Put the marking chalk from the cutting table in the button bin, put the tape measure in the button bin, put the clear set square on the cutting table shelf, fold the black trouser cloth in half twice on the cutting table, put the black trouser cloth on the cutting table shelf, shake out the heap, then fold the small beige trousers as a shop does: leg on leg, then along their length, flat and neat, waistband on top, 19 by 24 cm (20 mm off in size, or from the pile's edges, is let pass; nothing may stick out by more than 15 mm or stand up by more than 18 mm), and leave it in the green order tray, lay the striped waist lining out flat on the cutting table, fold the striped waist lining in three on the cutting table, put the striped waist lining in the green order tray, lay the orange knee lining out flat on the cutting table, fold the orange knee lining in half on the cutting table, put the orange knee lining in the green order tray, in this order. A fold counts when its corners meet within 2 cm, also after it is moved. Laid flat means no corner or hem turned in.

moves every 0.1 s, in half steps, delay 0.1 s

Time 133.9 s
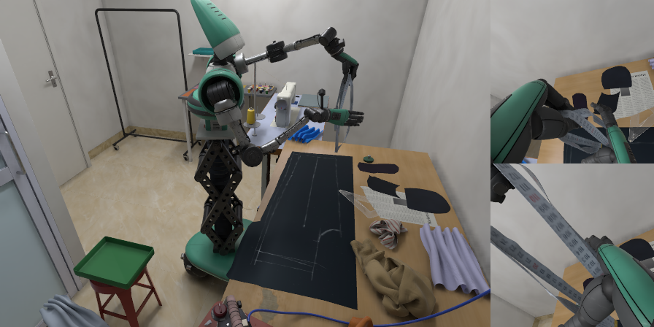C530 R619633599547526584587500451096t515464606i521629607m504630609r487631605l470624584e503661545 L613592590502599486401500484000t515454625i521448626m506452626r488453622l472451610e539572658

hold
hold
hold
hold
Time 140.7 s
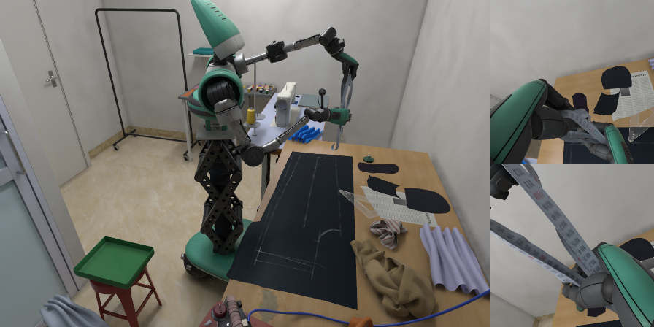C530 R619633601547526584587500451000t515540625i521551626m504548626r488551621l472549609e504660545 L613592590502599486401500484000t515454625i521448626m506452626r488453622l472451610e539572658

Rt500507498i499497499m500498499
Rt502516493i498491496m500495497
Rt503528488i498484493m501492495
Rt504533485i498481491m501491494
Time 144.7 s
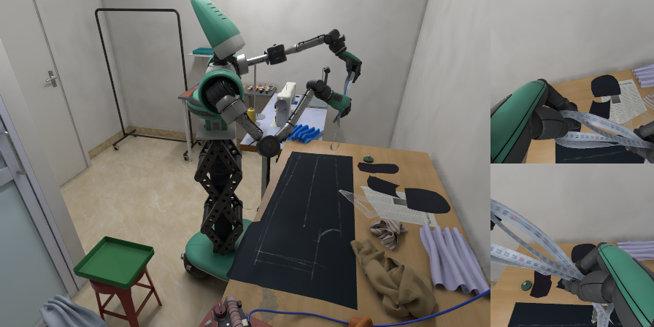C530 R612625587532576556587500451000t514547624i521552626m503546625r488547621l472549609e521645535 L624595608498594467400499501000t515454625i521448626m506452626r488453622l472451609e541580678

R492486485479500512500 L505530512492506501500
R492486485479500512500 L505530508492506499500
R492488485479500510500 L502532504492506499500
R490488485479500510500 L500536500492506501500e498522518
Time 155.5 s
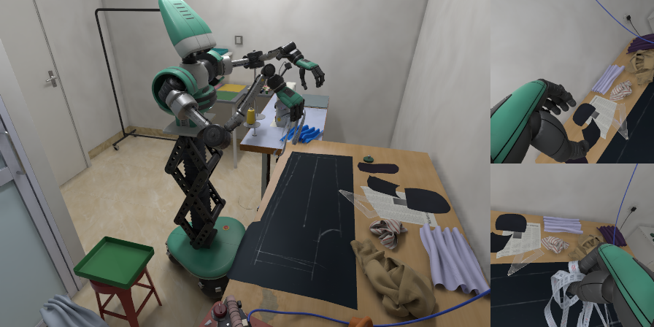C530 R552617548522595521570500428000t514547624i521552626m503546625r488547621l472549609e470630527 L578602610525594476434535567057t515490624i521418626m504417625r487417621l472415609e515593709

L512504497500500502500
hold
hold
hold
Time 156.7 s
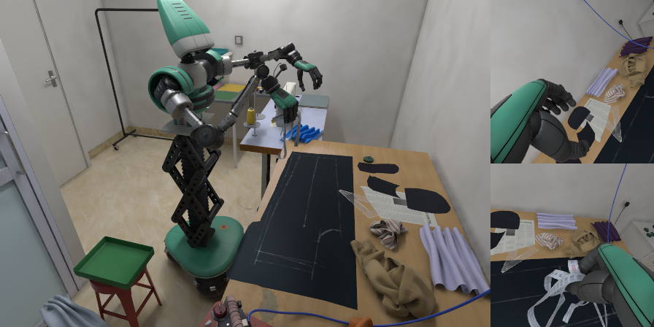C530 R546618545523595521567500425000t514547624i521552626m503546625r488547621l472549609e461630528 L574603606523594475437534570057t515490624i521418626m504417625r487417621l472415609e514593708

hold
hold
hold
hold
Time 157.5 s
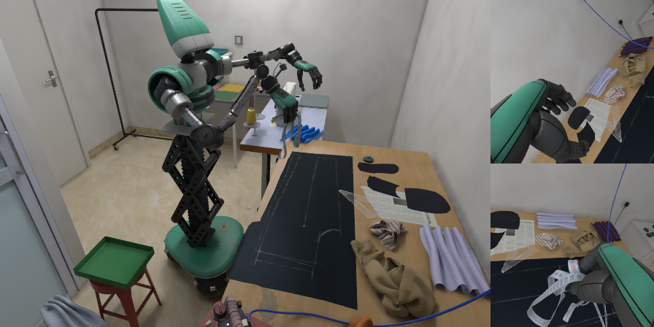C530 R546618545523595520567500425000t514547624i521552626m503546625r488547621l472549609e461630528 L574602606523594475437534570057t515490624i521418626m504417625r487417621l472415609e514593708

hold
hold
hold
hold
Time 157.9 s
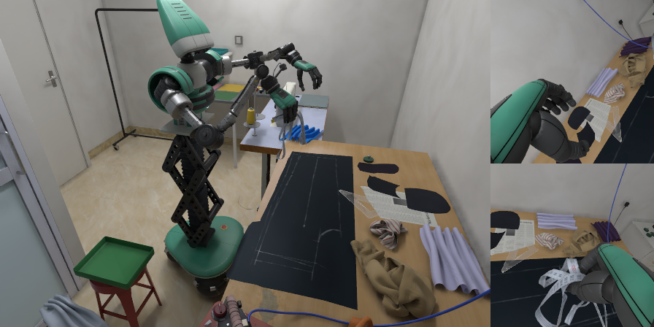C530 R546618545523595520567500425000t514547624i521552626m503546625r488547621l472549609e461630528 L574602606523594475437534570057t515490624i521418626m504417625r487417621l472415609e514593708

hold
hold
hold
hold
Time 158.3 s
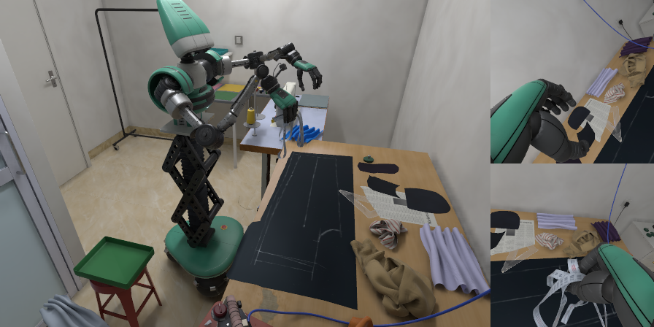C530 R546617545523595520567500425000t514547624i521552626m503546625r488547621l472549609e461630528 L574602606523594475437534570057t515490624i521418626m504417625r487417621l472415609e514593708

hold
hold
hold
hold
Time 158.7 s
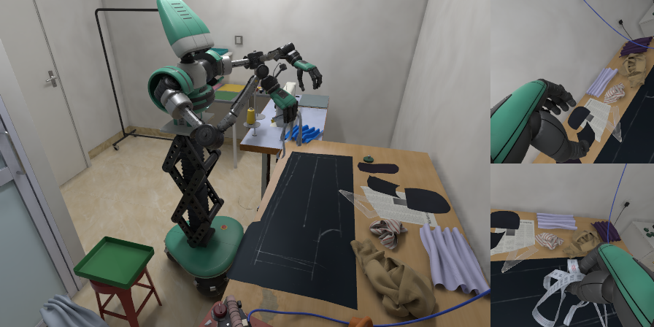C530 R546618545523595520567500425000t514547624i521552626m503546625r488547621l472549609e461630528 L574602606523594475437534570057t515490624i521418626m504417625r487417621l472415609e514593708

hold
hold
hold
hold
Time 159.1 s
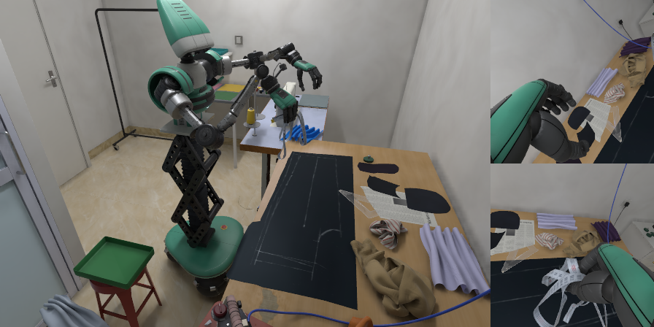C530 R546618545523595520567500425000t514547624i521552626m503546625r488547621l472549609e461630528 L574602606523594475437534570057t515490624i521418626m504417625r487417621l472415609e514593708

hold
hold
hold
hold
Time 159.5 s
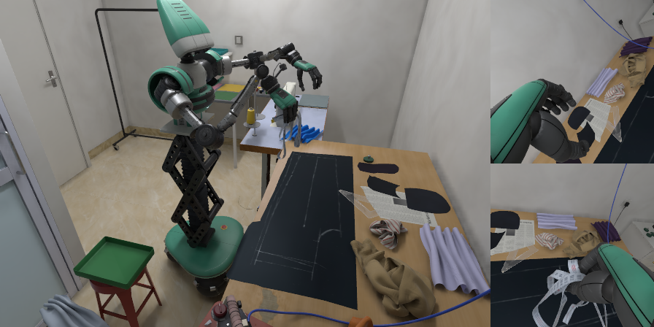C530 R546618545523595520567500425000t514547624i521552626m503546625r488547621l472549609e461630528 L574602606523594475437534570057t515490624i521418626m504417625r487417621l472415609e514593708

hold
hold
hold
hold
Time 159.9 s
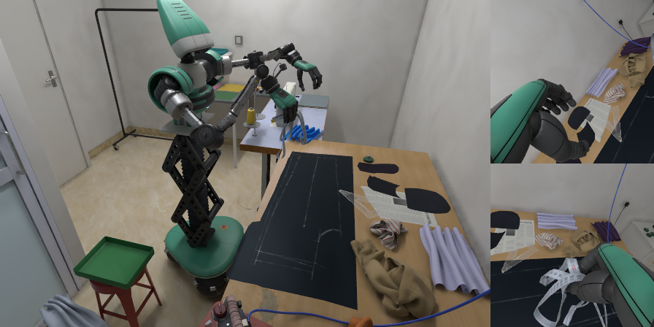C530 R546618545523595520567500425000t514547624i521552626m503546625r488547621l472549609e461630528 L574602606523594475437534570057t515490624i521418626m504417625r487417621l472415609e514593708

hold
hold
R498500498
R489502491498496500500 L498496496
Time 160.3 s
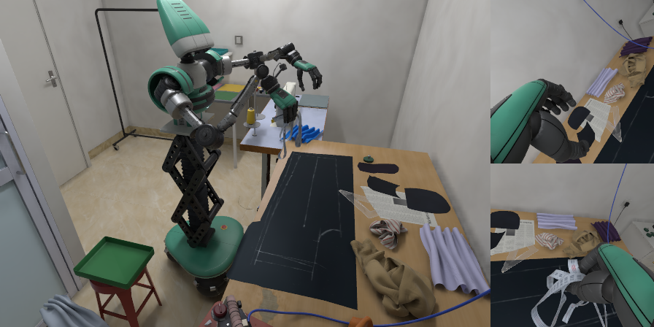C530 R546618545523595520567500425000t514547624i521552626m503546625r488547621l472549609e461630528 L574602606523594475437534570057t515490624i521418626m504417625r487417621l472415609e514593708

R476506482494490501500 L497492492500502500500
R461510472490484499500 L497488486
R450512463488480499500 L494486481498504498500
R445514460488478499500 L492484479498504498500
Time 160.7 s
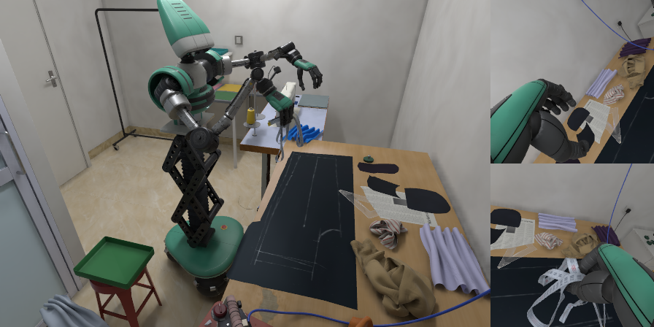C530 R540619541521596517573496432000t514547624i521552626m503546625r488547621l472549609e456632524 L573601604523594474438534570057t515490624i521418626m504417625r487417621l472415609e515592707

R445514460488478499500 L494486481500504500500
R445514460488478501500 L496486482500504500500
R446514461488478501500 L496486482500504498500
R446514461488478501500 L496486482498504498500
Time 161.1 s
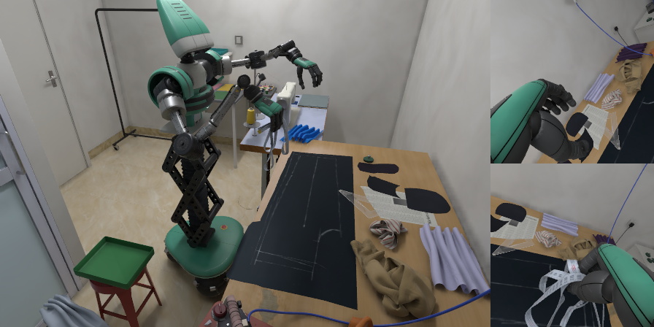C530 R528622532519597512583491445000t514547624i521552626m503546625r488547621l472549609e442635517 L572598600523594473440535572057t515490624i521418626m504417625r487417621l472415609e516592704

R445514460488478499500 L494486481
R445514460488478499500 L494484483500504500500
R445514460486478501500 L494484483500504500500
R445514460486478501500 L494486481498504498500
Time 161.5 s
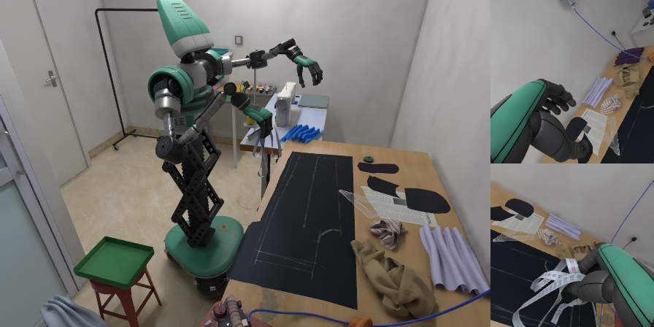C530 R516626523518598506591486460000t514547624i521552626m503546625r488547621l472549609e425636512 L571595596522593472442536573057t515490624i521418626m504417625r487417621l472415609e517590701

R445516460488478501500 L496486482498504498500
R445516460488478499500 L496484482
R446516461488478499500 L494484481500504500500
R444520466490480499500 L494486477498506498500
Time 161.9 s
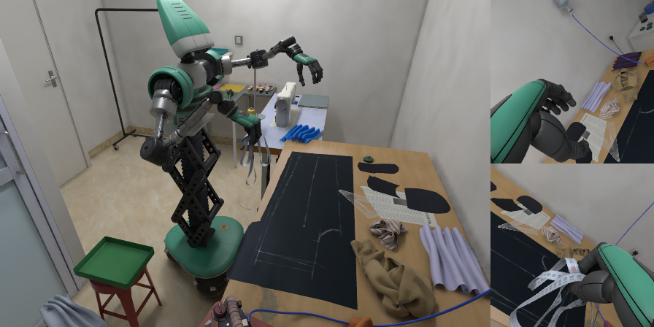C530 R504629515518598500596483477000t514547624i521552626m503546625r488547621l472549609e409639513 L570592592522593470445537575057t515490624i521418626m504417625r487417621l472415609e518589697

R445526470494480501500 L493488471498506498500
R443532474496478498500 L492490465498506498500
R443536478498478498500 L490488459498506498500
R444538480500478498500 L489488457498506498500e505488469
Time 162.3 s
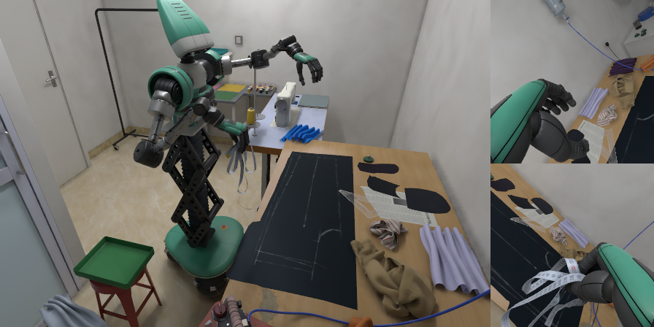C530 R492635509519598499598480494000t514547624i521552626m503546625r488547621l472549609e398646521 L568589585522592468449539577057t515490624i521418626m504417625r487417621l472415609e519589693

R444536480500478498500 L487488457498508498500
R443536478500478498500 L490488459496508498500
R443536478500478498500 L490490459496508498500
R444536480502478498500 L490490459498506498500
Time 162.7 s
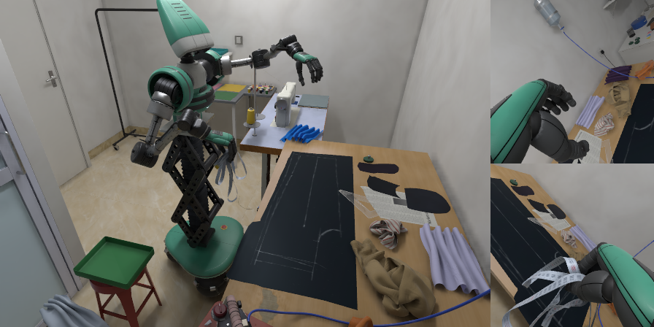C530 R480643504522598502597478510000t514547624i521552626m503546625r488547621l472549609e391651531 L566587576521591465453541578057t515490624i521418626m504417625r487417621l472415609e520587686

R444538480502478498500 L490490459498506498500
R444538480500478498500 L490488459498508498500
R444536480500478498500 L489488457496508498500
R446538482500480498500 L489488457496508498500
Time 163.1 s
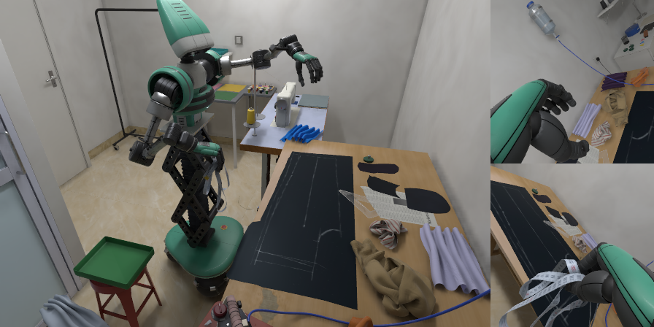C530 R470650501524597506594476523000t514547624i521552626m503546625r488547621l472549609e386654538 L564585568520591463457542580057t515490624i521418626m504417625r487417621l472415609e520586678

R452542483500482498500 L489490453496508498500
R467550489502486496500 L486492445496510498500e496492458
R479558494504490496500 L485494437496512496500
R486564497504494496500 L485494435496512496500
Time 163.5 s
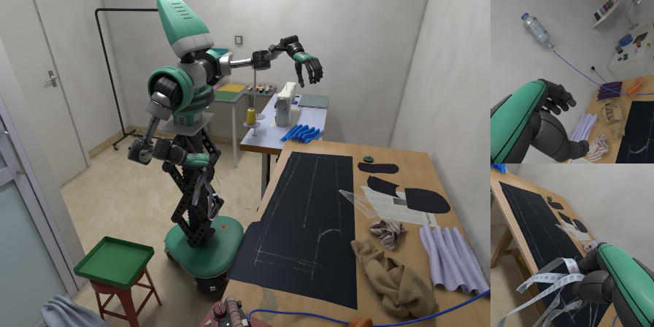C530 R460660498526596510589472536000t514547624i521552626m503546625r488547621l472549609e383654542 L561582555518589459464545582057t515490624i521418626m504417625r487417621l472415609e520585670

R486564497502494496500 L485494433494512499500
R486562497502494496500 L483492433494512499500
R486560497502494496500 L483492435496512498500
R488550497502494496500 L486494447496510496500
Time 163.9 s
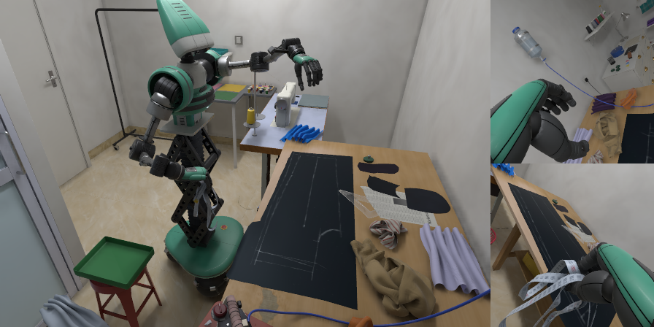C530 R457674498529595513586468539000t514547624i521552626m503546625r488547621l472549609e382656547 L557581541515588454472548583057t515490624i521418626m504417625r487417621l472415609e517585657

R492534497502496496500 L492496463496506498500
R496516500 L496498482
hold
R500500502
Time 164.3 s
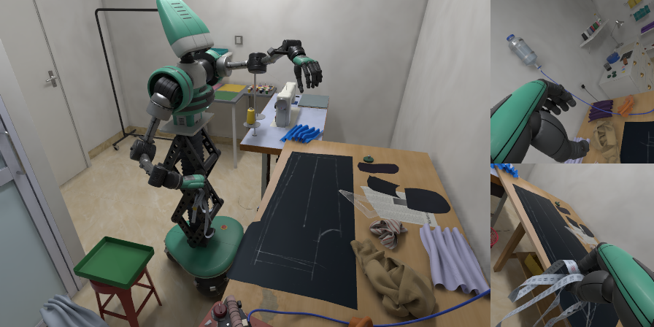C530 R455681497531594515584466541000t514547624i521552626m503546625r488547621l472549609e383657548 L555581534513587452476550583057t515490624i521418626m504417625r487417621l472415609e514584648

hold
hold
hold
hold
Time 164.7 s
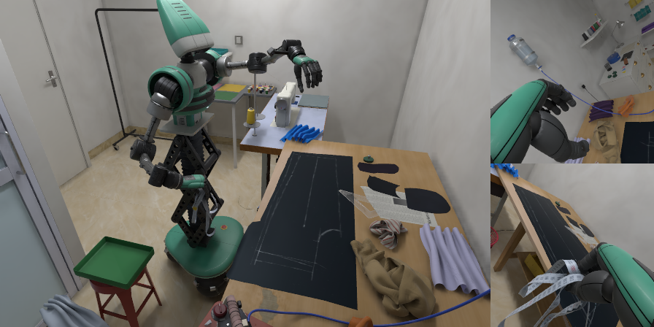C530 R455681497531594515585466541000t514547624i521552626m503546625r488547621l472549609e383657548 L555580534513587452476550583057t515490624i521418626m504417625r487417621l472415609e514584649

hold
hold
hold
hold
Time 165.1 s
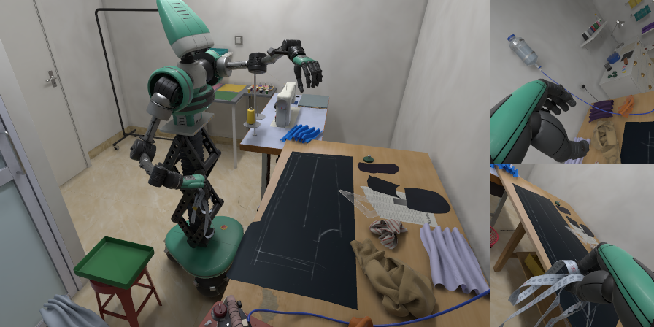C530 R455681497531594515585466541000t514547624i521552626m503546625r488547621l472549609e383657548 L555581534513587452476550583057t515490624i521418626m504417625r487417621l472415609e514584649

L500500500
hold
R500500500 L500502500
R500506500e500508500 L500506500e500508498
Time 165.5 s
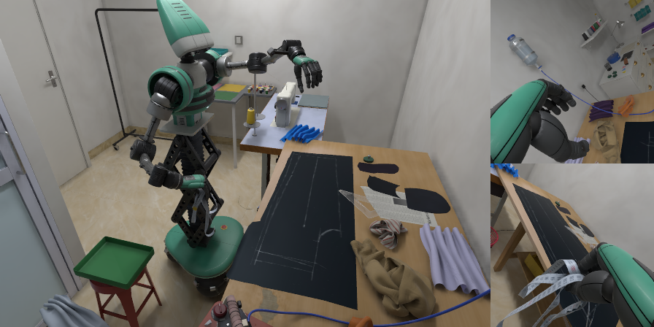C530 R455681497531594515585466541000t514547624i521552626m503546625r488547621l472549609e383657548 L555581534514587452476550583057t515490624i521418626m504417625r487417621l472415609e514584649

R500512500e500516500 L500512500e500522496
R500520500e500524500 L500522500e501534494
R500524500e498528500 L500526500e501540494
R500532500e498534500 L500534500e504546496
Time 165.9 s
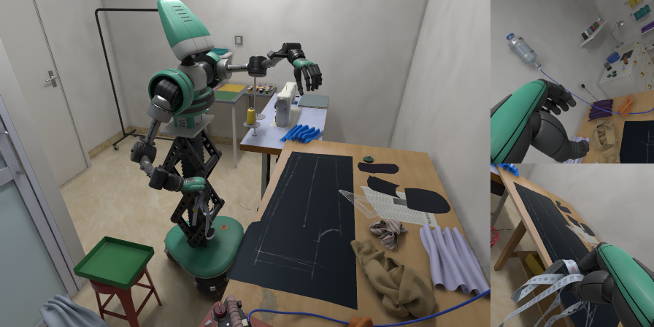C530 R455683497531594515585466541000t514547624i521552626m503546625r488547621l472549609e383660548 L555583534514587452476550583057t515490624i521418626m504417625r487417621l472415609e514588648

R500538500e500540500 L500538500e504550496
R500544500e500542500 L500542500e506554495
R500548500e500542502 L500548500e506560497
R500548500e500542502 L500550500e508558497
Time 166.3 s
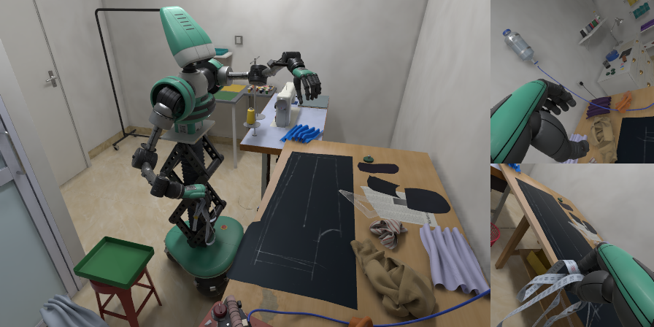C530 R455693497531594515585466541000t514547624i521552626m503546625r488547621l472549609e383668548 L556594534513587452476550583057t515490624i521418626m504417625r487417621l472415609e515599647

R500544500e502542502 L500546500e508554497
R500540502500500502500e502542500 L500540500e508550497
R500542502e500542500 L500542500e508552497
R500542500e500542500 L500544500e510552497
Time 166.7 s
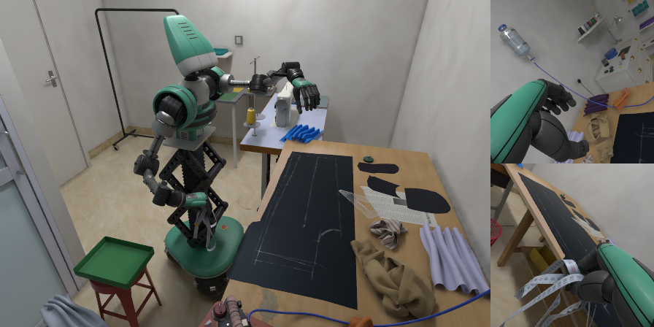C530 R455703497530594515585466541000t514547624i521552626m503546625r488547621l472549609e383677549 L556604534514587452476550583057t515490624i521418626m504417625r487417621l472415609e517611647

R500542498e502542502 L500542500e510552497
R500542500e502540502 L502542500e510550497
R500540500e502540502 L500542500e510550497
R498538500e502540502 L500540502e510548499
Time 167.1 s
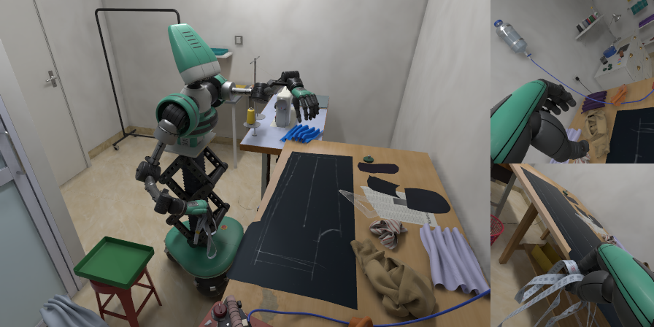C530 R455712497530594515585466541000t514547624i521552626m503546625r488547621l472549609e383686549 L556612534514587452476550583057t515490624i521418626m504417625r487417621l472415609e519623647

R500538500e502538502 L500538502500500502500e512546499
R500538502e500538500 L500538500e512546497
R500542502e502540502 L502542500e512552497
R500544500e502540502 L502544500e512554497
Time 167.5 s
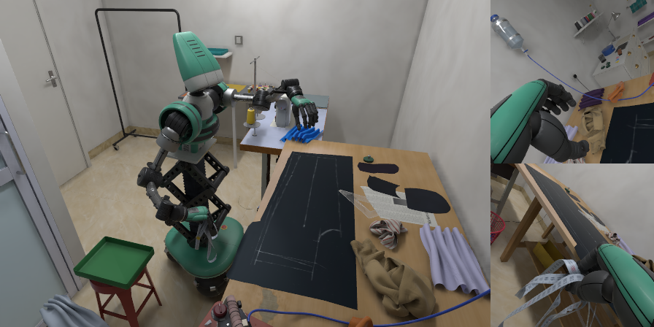C530 R455721497530594515585466541000t514547624i521552626m503546625r488547621l472549609e384694549 L556622534513587452476549583057t515490624i521418626m504417625r487417621l472415609e521633646

R500540500e504540502 L500540500e512552499
R500540500e504540502 L500540500e514550499
R500540500e502540502 L500540500e514550499
R500540500e502540500 L500542500e514552497
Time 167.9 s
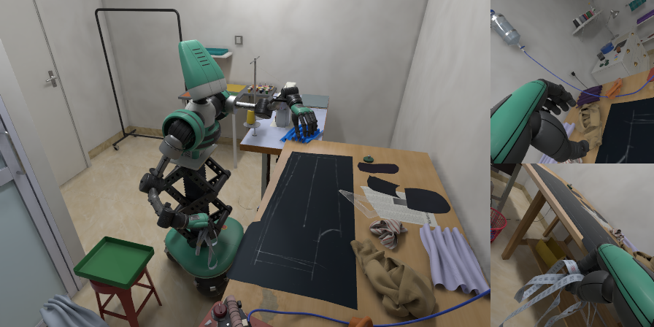C530 R455730497530594515585466541000t514547624i521552626m503546625r488547621l472549609e384703550 L556631534513587452476550583057t515490624i521418626m504417625r487417621l472415609e524644646

R498544500e504542502 L500544500e516556496
R500544500e504542502 L502544500e516556496
R500540500e504542502 L500540500e516552496
R500542500500500502500e504542502 L500542502e516554496
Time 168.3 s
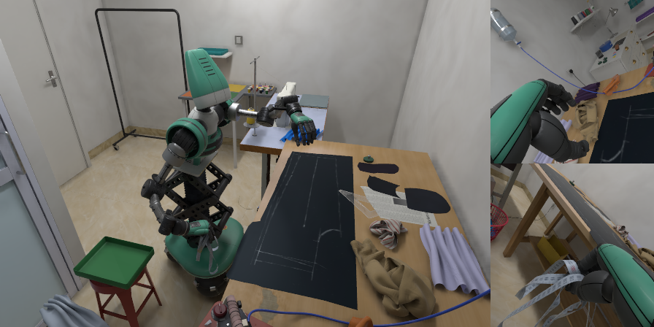C530 R455738497530594515585466541000t514547624i521552626m503546625r488547621l472549609e385711550 L556640534513587452476549583057t515490624i521418626m504417625r487417621l472415609e527656645

R500544502e504542502 L500544502e516556496
R500544502e504542502 L502546500e515556494
R500540500e504542502 L500540500e515552494
R500542500e506542501 L500540500e517554494
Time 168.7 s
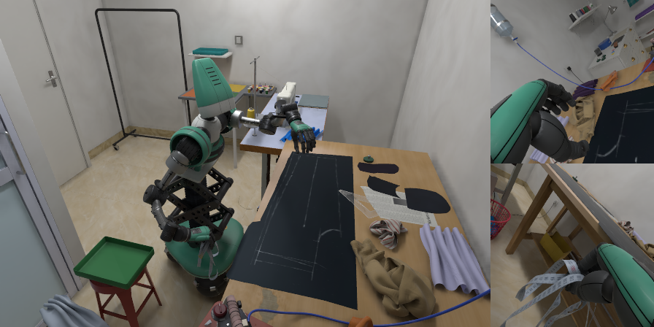C530 R455749497529594515585467541000t514547624i521552626m503546625r488547621l472549609e386720550 L557650534513587452476549583057t515490624i521418626m504417625r487417621l472415609e531668644

R500540500e504542502 L498538500e517552492
R500540500e506544501 L500542500e517554492
R500542500e506544503 L500542500e517556492
R500542500e506544503 L500544500e517558492
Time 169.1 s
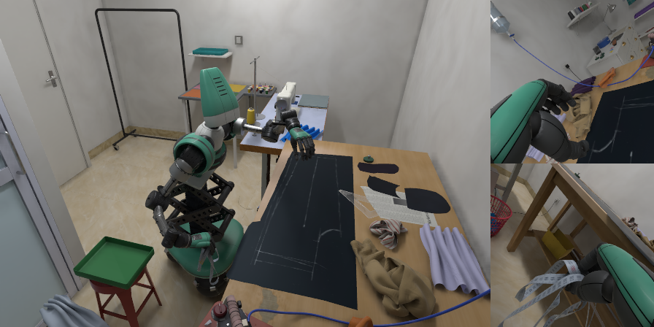C530 R455757497529594515585467541000t514547624i521552626m503546625r488547621l472549609e387729551 L557659534513587452476549583057t515490624i521418626m504417625r487417621l472415609e534679643

R500540500e504542502 L500540500e517554490
R500540500e506542501 L500538500e517554490
R500540500e506542503 L498538500e517554490
R500540502e506542503 L498538500e517554490
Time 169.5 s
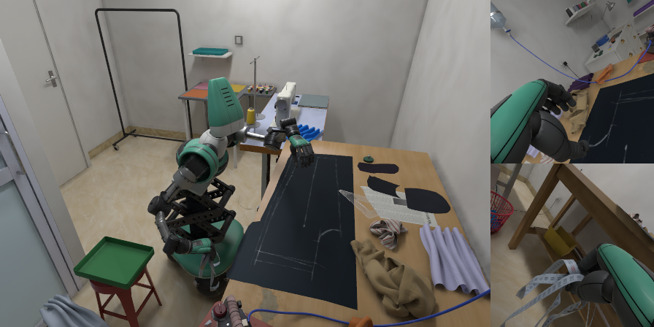C530 R455766497529594515585467541000t514547624i521552626m503546625r488547621l472549609e388738551 L557668534513587452476549583057t515490624i521418626m504417625r487417621l472415609e538691641

R500538502e506542503 L498538500e517554490
R500538500e508544503 L498538500e517554488
R500538500e508544503 L498536502e517552488
R500534500500500498500e506542503 L498530502e517550486
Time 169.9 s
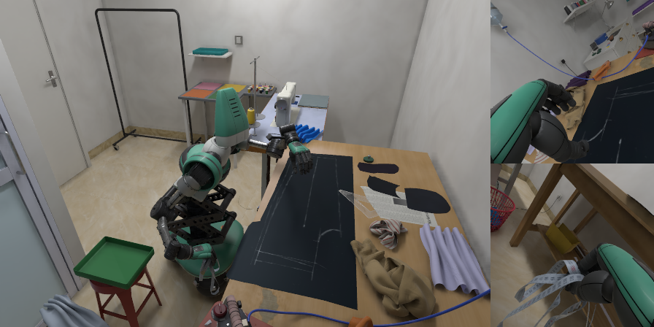C530 R455775497529594515585467541000t514547624i521552626m503546625r488547621l472549609e390748552 L556676534513587452476549583057t515490624i521418626m504417625r487417621l472415609e542703639

R500528500e506542501 L498524500e516544484
R500520500e506534499 L496518500e512536485
R500514500e506524499 L496510500500502498500e507524489
Re504512502 Le501512494
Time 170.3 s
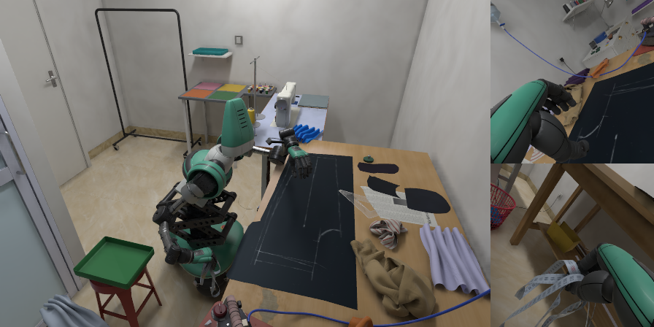C530 R455780497530594515585466541000t514547624i521552626m503546625r488547621l472549609e391756552 L556680534513587452476549583057t515490624i521418626m504417625r487417621l472415609e545712635

R498504502500500498500 L496500502
hold
hold
R500502500
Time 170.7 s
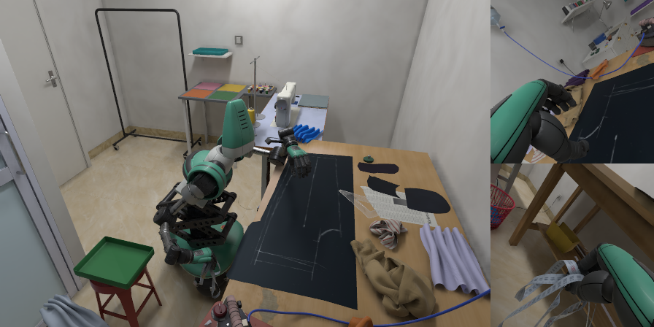C530 R455780497531594515585465541000t514547624i521552626m503546625r488547621l472549609e392758553 L555680534513587452477550584057t515490624i521418626m504417625r487417621l472415609e545713635

hold
hold
hold
hold
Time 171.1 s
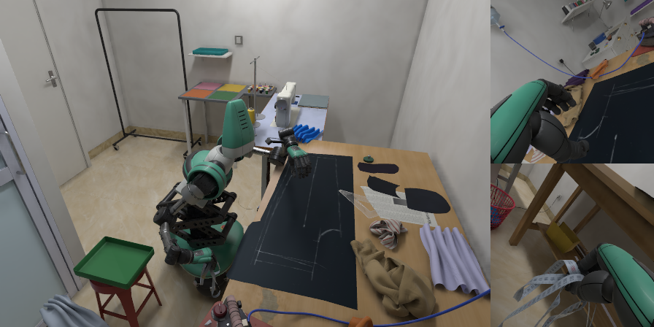C530 R455780497531594515585466541000t514547624i521552626m503546625r488547621l472549609e392758552 L555680534513587452477550584057t515490624i521418626m504417625r487417621l472415609e545713635

hold
hold
hold
hold
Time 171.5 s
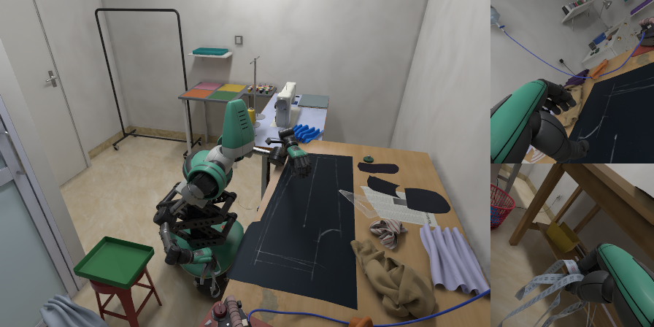C530 R455780497531594515585466541000t514547624i521552626m503546625r488547621l472549609e392758552 L555680534513587452477550584057t515490624i521418626m504417625r487417621l472415609e545713635

hold
hold
hold
hold
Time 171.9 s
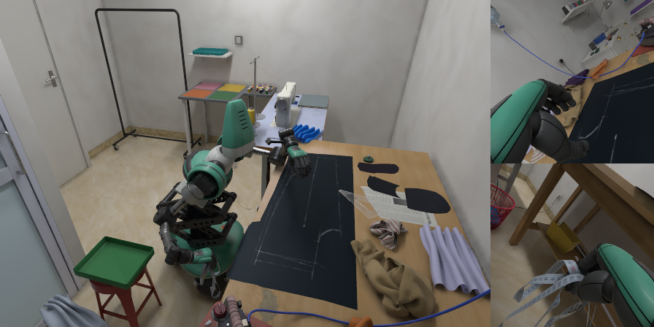C530 R455780497531594515585466541000t514547624i521552626m503546625r488547621l472549609e392758552 L555680534513587452477550584057t515490624i521418626m504417625r487417621l472415609e545713635

hold
hold
hold
hold
